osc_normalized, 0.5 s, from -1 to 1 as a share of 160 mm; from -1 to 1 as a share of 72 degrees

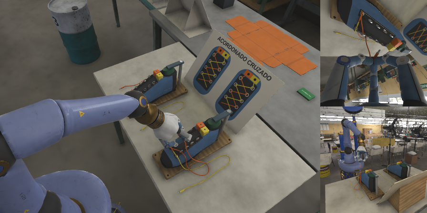R 532 -7 203, 53 -29 -80, 84 7 54, 0, tips 0 -10 133, 8 5 132, -4 3 133. Base. Camera 279 -277 856, 31 53 -79, 86 -50 0

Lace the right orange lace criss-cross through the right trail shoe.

[0.060, 0.027, -0.320, 0.048, -0.084, -0.098, 1.00, 0.000, 0.000, 0.000, 0.000, 0.000, 0.000, 0.000, 0.000, 0.000, 0.000, 0.000, 0.000]
